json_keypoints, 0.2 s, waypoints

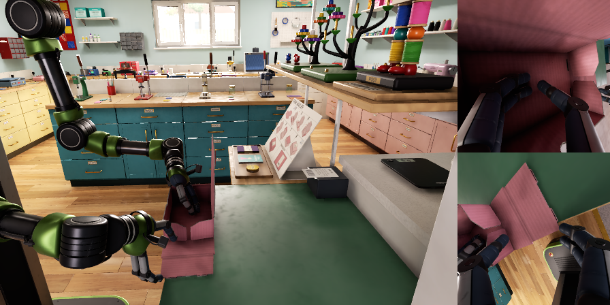R 493 -197 40, 32 38 -87, -35 -81 -48, 82, tips 0 -50 146, 12 48 147, -12 51 147. L 543 32 25, 40 -48 -78, -17 -87 45, 9, tips 0 15 145, 12 -14 147, -12 -9 145. Base. Camera 642 -751 514, 2 94 -35, 100 -3 -1
{"right": {"points": [454.6, -242.4, 144.0, 510.9, -155.7, 64.5, 475.5, -238.1, 15.3], "thumb": [0.0, -50.0, 145.9], "index": [11.5, 48.3, 146.8], "middle": [-11.5, 50.7, 146.8]}, "left": {"points": [495.3, 89.4, 118.7, 540.5, 18.8, 31.5, 545.4, 44.2, 18.4], "thumb": [0.0, 14.7, 145.4], "index": [11.5, -13.9, 146.7], "middle": [-11.5, -8.9, 144.6]}, "base": [0.0, 0.0, 0.000]}

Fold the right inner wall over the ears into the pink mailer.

{"right": {"points": [423.1, -244.4, 139.9, 481.4, -168.7, 53.7, 471.5, -255.4, 21.2], "thumb": [0.0, -46.0, 145.9], "index": [11.5, 44.3, 146.8], "middle": [-11.5, 46.7, 146.8]}, "left": {"points": [494.6, 89.4, 111.5, 538.7, 17.3, 24.7, 544.2, 46.0, 9.9], "thumb": [0.0, 15.4, 145.7], "index": [11.5, -13.9, 147.1], "middle": [-11.5, -14.5, 146.8]}, "base": [-0.1, 0.0, 0.000]}
